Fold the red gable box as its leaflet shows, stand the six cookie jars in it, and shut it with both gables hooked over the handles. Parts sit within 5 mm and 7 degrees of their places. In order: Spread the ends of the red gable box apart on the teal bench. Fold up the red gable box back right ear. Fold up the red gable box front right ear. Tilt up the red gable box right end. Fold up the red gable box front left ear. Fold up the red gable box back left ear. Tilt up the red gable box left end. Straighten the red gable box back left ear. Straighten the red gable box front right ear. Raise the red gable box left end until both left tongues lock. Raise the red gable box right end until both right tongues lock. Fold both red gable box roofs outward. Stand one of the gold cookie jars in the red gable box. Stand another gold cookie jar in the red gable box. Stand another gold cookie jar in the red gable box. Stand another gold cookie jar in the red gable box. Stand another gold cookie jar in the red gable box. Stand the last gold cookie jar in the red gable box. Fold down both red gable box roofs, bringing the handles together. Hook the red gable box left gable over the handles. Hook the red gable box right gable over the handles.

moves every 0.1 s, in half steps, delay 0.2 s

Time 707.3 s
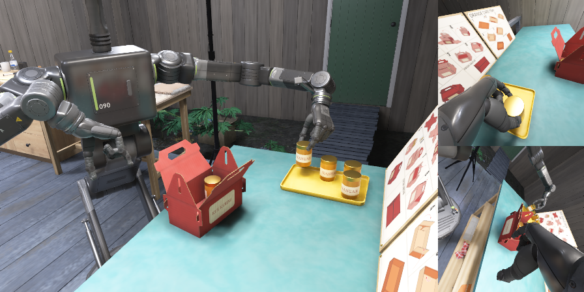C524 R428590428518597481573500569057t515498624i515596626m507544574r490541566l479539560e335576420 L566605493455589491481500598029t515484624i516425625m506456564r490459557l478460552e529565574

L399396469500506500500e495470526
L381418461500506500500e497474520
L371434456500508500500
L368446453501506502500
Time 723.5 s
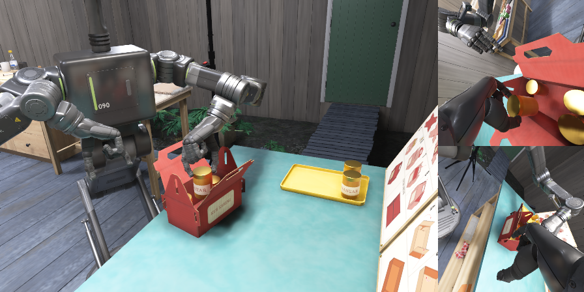C524 R427590428518597481573500569057t515498624i515596626m507544574r490541566l479539560e335576420 L483600433508594467597500525029t515484624i515424626m506455563r490457556l478458551e523570524

L485554484499502498500
L488540489499504498500
L491534492500506500500
L494524493498510501500
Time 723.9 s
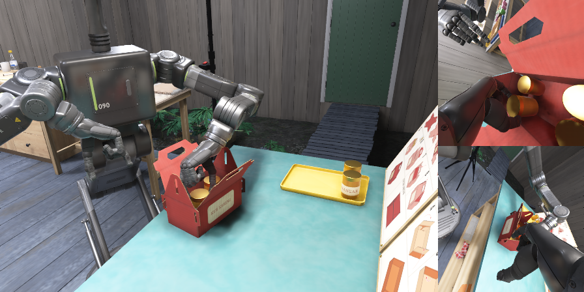C524 R427590428518597481573500569057t515498624i515596626m507544574r490541566l479539560e335576420 L481613429508594467597500524029t515484624i515424626m506455563r490457556l478458551e520577522

L494516495498512501500
L496512499500510500500e495500491
L500508500t499487498
L501504502
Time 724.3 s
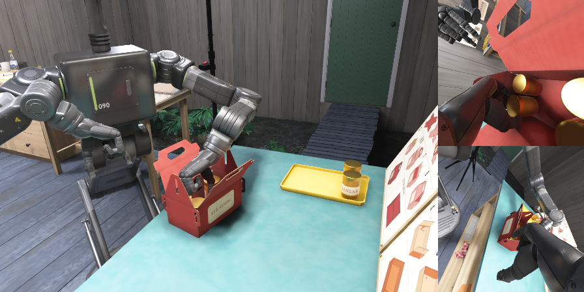C524 R427590428518597481573500569057t515498624i515596626m507544574r490541566l479539560e335576420 L479618428506594466598500517029t516484624i515424626m506455563r490457556l478458551e518580519

hold
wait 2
Lt500490499i502510498
Lt500497500i501504500
L501498502t500501500i500499500
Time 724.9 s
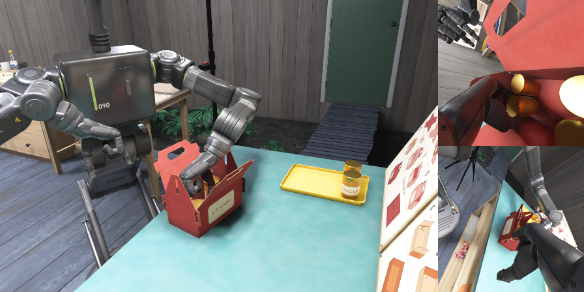C524 R427590428518597481573500569057t515498624i515596626m507544574r490541566l479539560e335576420 L479619428505594466599500516029t515484624i515424626m506455563r490457556l478458551e518580519

Lt500501500i499499500
Lt500502500i500499500
Lt500503500i500498500
Lt500505500i500497500
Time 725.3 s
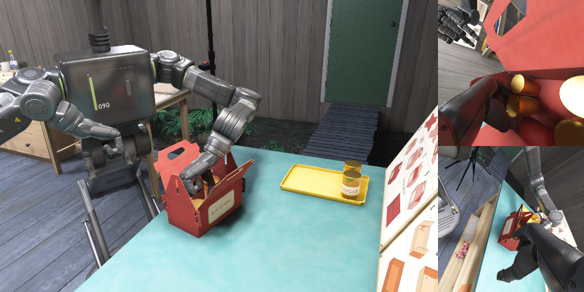C524 R427590428518597481573500569057t515498624i515596626m507544574r490541566l479539560e335576420 L479619428505594467599500516031t516485624i515422626m506455563r490457556l478458551e518580519

Lt499506500i500497500
Lt499506500
Lt499505500
hold
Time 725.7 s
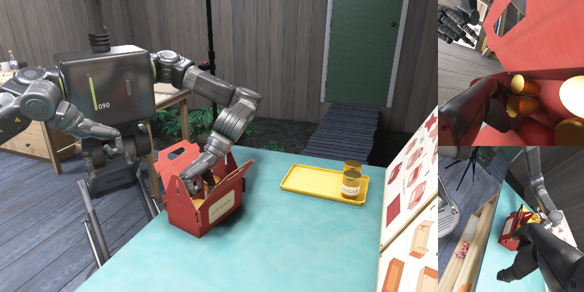C524 R427590428518597481573500569057t515498624i515596626m507544574r490541566l479539560e335576420 L479619428505594467599500516034t516486624i515420626m506455563r490457556l478458551e518580519

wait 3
L501496502
L501486502
L503466503500498500500
L509424516500492500500i500501500
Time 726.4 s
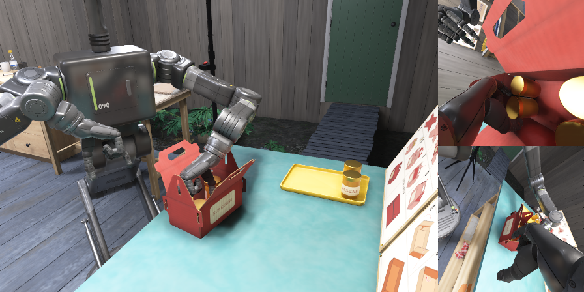C524 R427590428518597481573500569057t515498624i515596626m507544574r490541566l479539560e335576420 L479619428505594467599500516038t516490624i515418626m506455563r490457556l478458551e518580519

L518382532500482500500
L525358549502472501500t499499500i500499500m500500501r500501501l500500501e539434541
L530364562507462502500t500497500i500499500m500501505r500502504l500502504e539430549
L547392578512446507500m500502507r500501503l500501503e540440574
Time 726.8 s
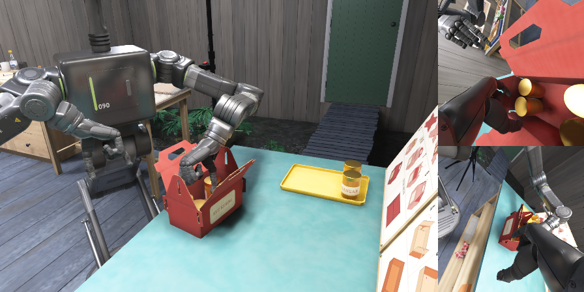C524 R427590428518597481573500569057t515498624i515596626m507544574r490541566l479539560e335576420 L481607430507594467598500521039t515492624i515419626m506455563r490457556l478458551e521575521

L566424591518432512500t500497500m500501507r500501506l501502505e538454597
L589456599519426515500m500500506l501500503
L604472601517426516500t500499500i500501500r500500504l500500503
L622490590513424517500r500500502l500500502
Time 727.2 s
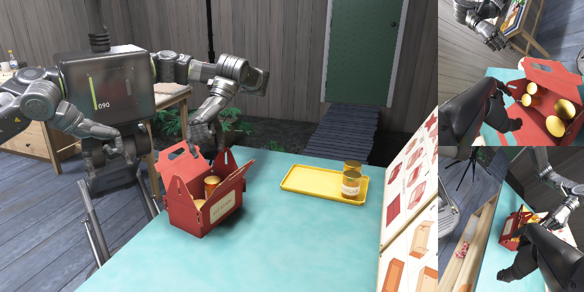C524 R427590428518597481573500569057t515498624i515596626m507544574r490541566l479539560e334576420 L489586444513596477585501552036t515489624i515418626m506457570r490459560l478460555e528563535

L634498574510422520500m500500501r500500502
L643508548509422523500l501500501
L649514528504422522500l501500501
L650520509502424522500r500501501e497494534
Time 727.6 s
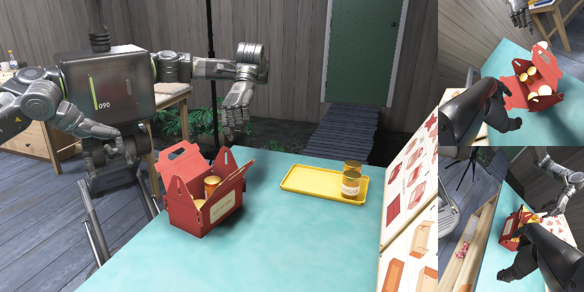C524 R427590428518597481573500569057t515498624i515596626m507544574r490541566l479539560e335576420 L511583462509599491550503587035t515488624i515419626m506457573r490459564l478460558e531560558

L653524496500424521500l500501501
L654526485498424521500
L651528475495426520500
L650532471495428520500
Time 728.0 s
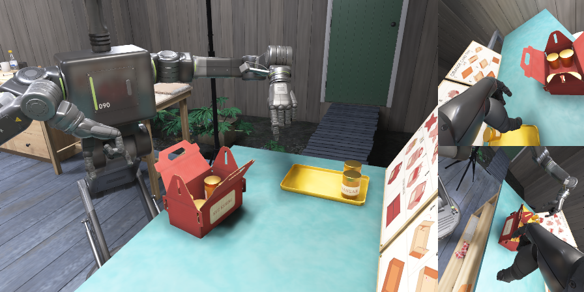C524 R427590428518597481573500569057t515498624i515596626m507544574r490541566l479539560e335576420 L536586466498600495507505600035t515488624i515419626m506457574r490460566l479460559e531559566

L647536470495430518500
L644542471495430518500
L637552471494432516500
L608578477496446514500
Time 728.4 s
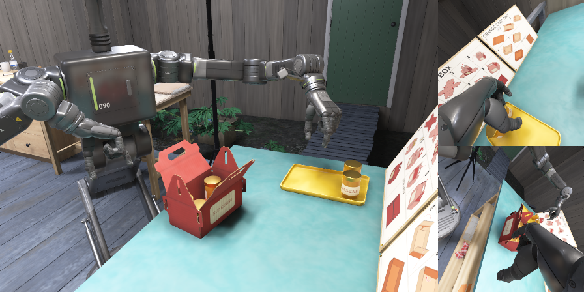C524 R428590428518597481573500569057t515498624i515596626m507544574r490541566l479539560e335576420 L565592462487599489459505591035t515488624i515419626m506457574r490460566l478461560e531561558

L572598483498462509500
L535580492e490520459
L511538495499492498500
hold
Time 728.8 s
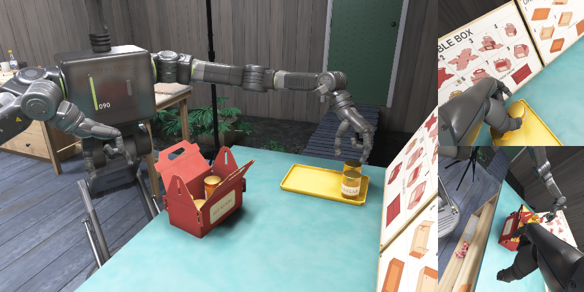C524 R428590428518597481573500569057t515498624i515596626m507544574r490541566l479539560e335576420 L588604457481596480427500568035t515488624i515419626m506457574r490460566l478461560e530565543

hold
hold
hold
L497498497
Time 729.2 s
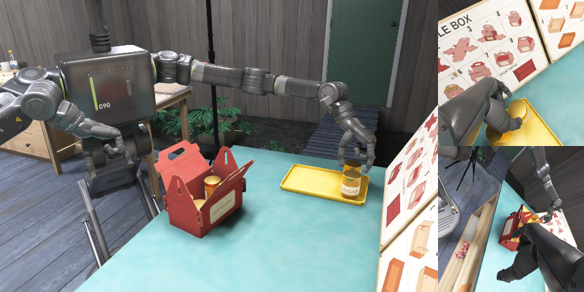C524 R427590429518597481573500569057t515498624i515596626m507544574r490541566l479539560e335576420 L592612457482596478423500563035t515488624i515419626m506457574r490460566l478461560e529566541

L495496497
L493496498
hold
hold
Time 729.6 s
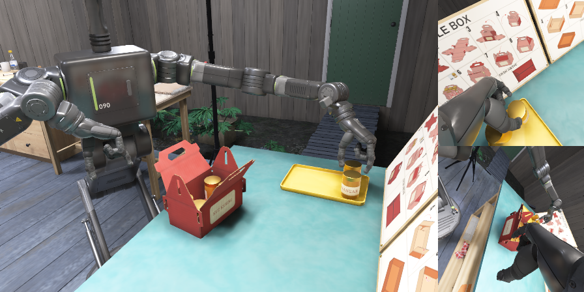C524 R428590428518597481573500569057t515498624i515596626m507544574r490541566l479539560e335576420 L592612456482596479423500564035t515488624i515419626m506457574r490460566l478461560e529566541

L498496499
hold
L498498501t500503500i500497500
L497512505
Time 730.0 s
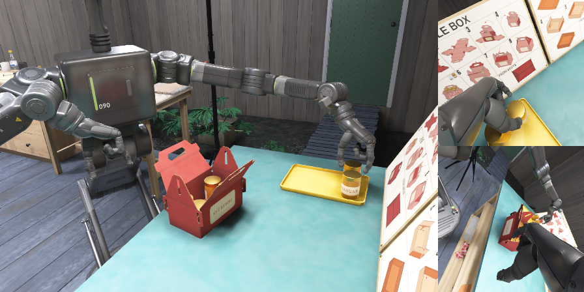C524 R427590428518597481573500569057t515498624i515596626m507544574r490541566l479539560e335576420 L591612456483596479423500564035t515488624i515419626m506457574r490460566l478461560e529566541

L498526507
L497534505
L499530502
L498518501
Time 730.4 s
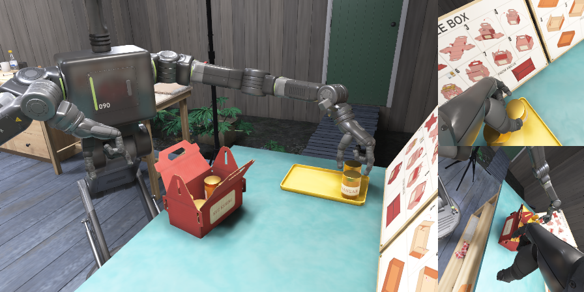C524 R427590428518597481573500569057t515498624i515596626m507544574r490541566l479539560e335576420 L591613456483596479423500564038t515490624i515416626m506457574r490460566l478461560e529567541

hold
hold
hold
hold
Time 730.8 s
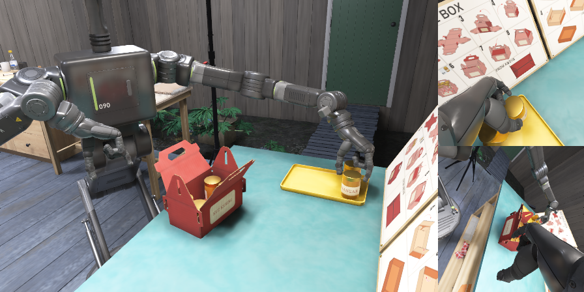C524 R428590428518597481573500569057t515498624i515596626m507544574r490541566l479539560e335576420 L591619456483596479423500564039t515490624i515416626m506457574r490460566l478461560e529569541

hold
L497496505
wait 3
Lt500499500
Lt500494500i500504500
